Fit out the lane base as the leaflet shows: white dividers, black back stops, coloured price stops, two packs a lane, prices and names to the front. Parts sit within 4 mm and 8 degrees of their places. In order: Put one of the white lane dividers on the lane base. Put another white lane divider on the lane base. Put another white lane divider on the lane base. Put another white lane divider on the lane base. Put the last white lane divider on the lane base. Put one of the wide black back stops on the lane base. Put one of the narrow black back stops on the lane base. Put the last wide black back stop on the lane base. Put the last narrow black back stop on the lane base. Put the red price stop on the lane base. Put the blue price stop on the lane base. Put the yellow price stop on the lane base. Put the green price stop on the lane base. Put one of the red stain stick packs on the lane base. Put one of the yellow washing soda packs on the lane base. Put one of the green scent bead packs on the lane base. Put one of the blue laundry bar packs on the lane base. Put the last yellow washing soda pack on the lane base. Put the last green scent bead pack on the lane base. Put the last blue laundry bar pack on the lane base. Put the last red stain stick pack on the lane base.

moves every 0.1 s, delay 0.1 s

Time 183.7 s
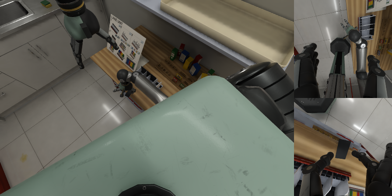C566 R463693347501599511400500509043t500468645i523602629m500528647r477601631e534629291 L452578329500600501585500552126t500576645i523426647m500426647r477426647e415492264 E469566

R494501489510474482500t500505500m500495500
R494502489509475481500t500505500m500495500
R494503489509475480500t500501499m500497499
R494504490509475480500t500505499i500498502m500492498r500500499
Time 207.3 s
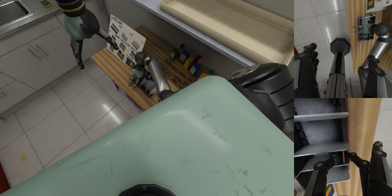C566 R486690369491599492429487430000t500491645i523584643m500508646r477587641e527624299 L452578329500600501585500552126t500576645i523426647m500426647r477426647e414492264 E469566

R500504499
R500504498
R500503498
hold
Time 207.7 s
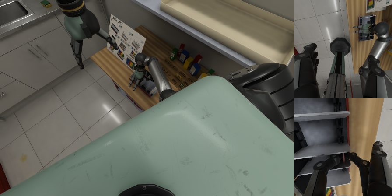C566 R486692369491599492429487430000t500491645i523584643m500508646r477587641e528624300 L452578329500600501585500552126t500576645i523426647m500426647r477426647e414492264 E469566

hold
Rt500508496m500487494
R500498499t500504499i500502499m500494498
Rt500499500i500501500m500501500
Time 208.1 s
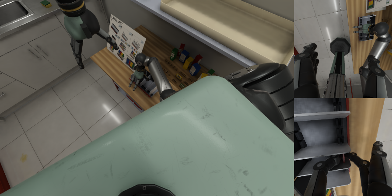C566 R486692369491599492429487430000t500491645i523584643m500508646r477587641e528624300 L452578329500600501585500552126t500576645i523426647m500426647r477426647e414492264 E469566

hold
Rt500499500
Rt500499500i500499500m500500499
R500498498t500497500i500503498m500502500r500503498
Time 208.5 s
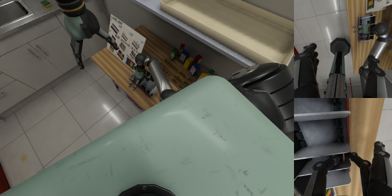C566 R486692369491599492429487430003t500490645i523584643m500510647r477587641e528624300 L452578329500600501585500552126t500576645i523426647m500426647r477426647e414492264 E469566

R500496499t500494500i500507496m500505500r500506496
R500492499i500512492r500508494
R500485499i500511492m500503500r500511492
R499477499i500511491r500509492
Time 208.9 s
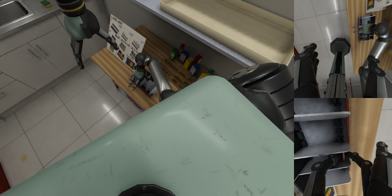C566 R486690369491599492429487430011t500485645i523592638m500514646r477593637e526624298 L452578329500600501585500552126t500576645i523426647m500426647r477426647e414492264 E469566

R500472499i500508493m500501500r500507494
R506476497502501498500i500506495r500505496
R514483495505501496500
R528489493508502494500
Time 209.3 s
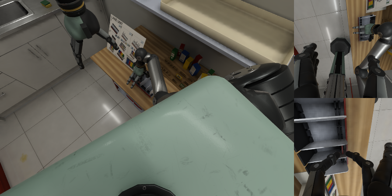C566 R488680368492599494429490431014t500484645i523602630m500515646r477602630e519624293 L452578329500600501585500552126t500576645i523426647m500426647r477426647e415492264 E469566

R540491492510503492500e521515476
R548494491509504492500e526515476
R551496492506503494500e522510480
R553497493504502496500
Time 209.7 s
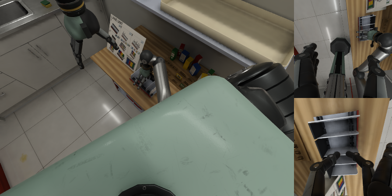C566 R506677366502600507426507434014t500484645i523603629m500515646r477603629e527630282 L452578329500600501585500552126t500576645i523426647m500426647r477426647e414492264 E469566

R552499494502502497500e516506486
R552501494499501498500e511504490
R553502494498501499500e504502494
R552503493497500501500e499500499
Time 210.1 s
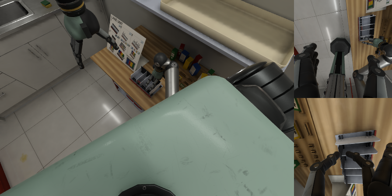C566 R529677364506599508425510435014t500484645i523602629m500515646r477603629e531632277 L452578329500600501585500552126t500576645i523426647m500426647r477426647e414492264 E469566

R551504491497500502500e497499503
R552506490497500504500
R551507489497500505500
R550507487497500506500
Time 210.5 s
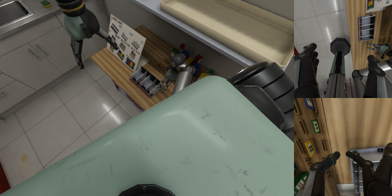C566 R551679360500600504424503435014t500484645i523602629m500515646r477603629e528630279 L452578329500600501585500552126t500576645i523426647m500426647r477426647e414492264 E469566

R551508485498500506500
R549507482500500507500
R548505480502500507500
R541504481503501507500
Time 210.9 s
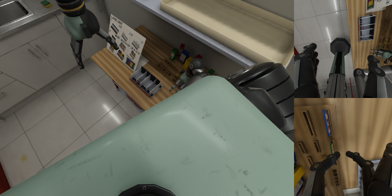C566 R573683353489599503424493435014t500484645i523602629m500515646r477603629e527628288 L452578329500600501585500552126t500576645i523426647m500426647r477426647e414492264 E469566

R532503484503501505500
R522503488502500503500
R513503492501500502500
R506502495
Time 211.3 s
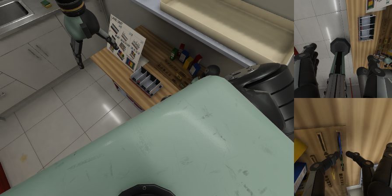C566 R585685348481598507425490435014t500484645i523602629m500515646r477603629e529627294 L452578329500600501585500552126t500576645i523426647m500426647r477426647e414492264 E469566

hold
hold
hold
R500505499
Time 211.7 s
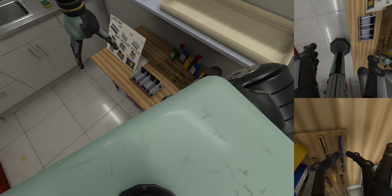C566 R586686347481598507425490435014t500484645i523602629m500515646r477603629e530627294 L452578329500600501585500552126t500576645i523426647m500426647r477426647e414492264 E469566

R501511499t500502500m500499500
R501513499t500506500m500495500
R500512498
R499507498t500506500m500495500
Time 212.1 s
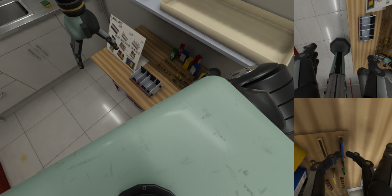C566 R586690347481598507425490435009t500486645i523602629m500513647r477603629e533629290 L452578329500600501585500552126t500576645i523426647m500426647r477426647e414492264 E469566

R499502499t500506500m500495500
Rt500506500m500495500
Rt500501499m500498499
Rt500504497i500498501m500492496r500499501
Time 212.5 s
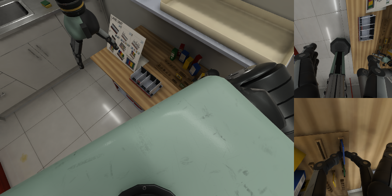C566 R586692347481598507425490435001t500491646i523602629m500510647r477603629e534629289 L452578329500600501585500552126t500576645i523426647m500426647r477426647e414492264 E469566

R500498499t500508496i500495504m500486493r500496504
R500492499t500511495i500494505m500484492r500492506
R500485499t500510495i500494505r500493506
R497477501501501498500i500494505r500494505
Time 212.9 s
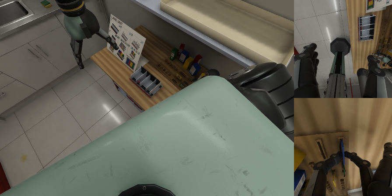C566 R586690347481598507425490435000t500492645i523598633m500508646r477597634e531628292 L452578329500600501585500552126t500576645i523426647m500426647r477426647e414492264 E469566

R494472503501502495500i500493505r500493505
R488472508501504492500i500493504e487499494
R482476512501506488500i500493504e494505479
R475482511501507486500i500493504r500495503e505510464
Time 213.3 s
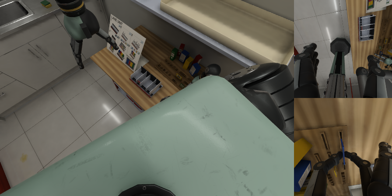C566 R583679350491599509421498439000t500492644i523589639m500508646r477589639e526628288 L452578329500600501585500552126t500576645i523426647m500426647r477426647e414492264 E469566

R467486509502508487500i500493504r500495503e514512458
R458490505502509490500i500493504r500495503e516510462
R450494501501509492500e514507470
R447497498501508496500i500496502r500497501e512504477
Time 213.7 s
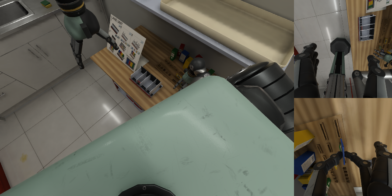C566 R567674354511599510415514449000t500492644i523581644m500508646r477585642e532632272 L452578329500600501585500552126t500576645i523426647m500426647r477426647e414492264 E469566

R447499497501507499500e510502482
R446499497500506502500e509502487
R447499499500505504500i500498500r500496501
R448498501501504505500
